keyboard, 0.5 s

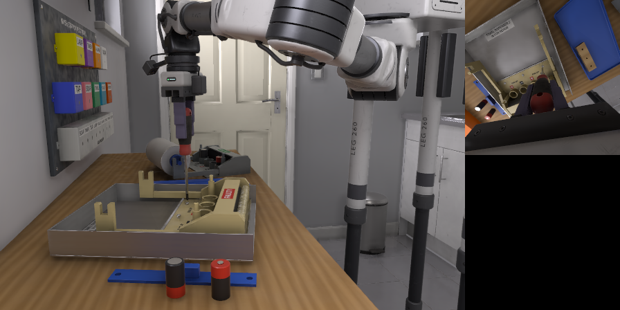R -99 99 791, 1 100 0, 27 0 96, 31. Base. Camera 278, 0 19 98, 100 1 0

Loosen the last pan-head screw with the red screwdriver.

> a2 f1 s1 i1 e60 x10
